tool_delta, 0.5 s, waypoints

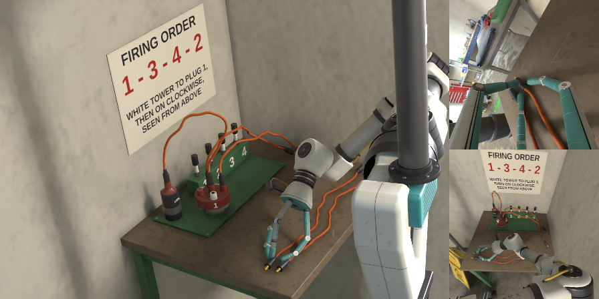R -10 1114 1431, -45 58 -68, 32 82 48, 27, tips 0 -21 199, 20 3 198, -19 1 197. Base. Camera 1125, -6 48 87, 99 13 0

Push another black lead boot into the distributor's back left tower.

R499502507500500500488t500505500i491503502m507505502 B500501500
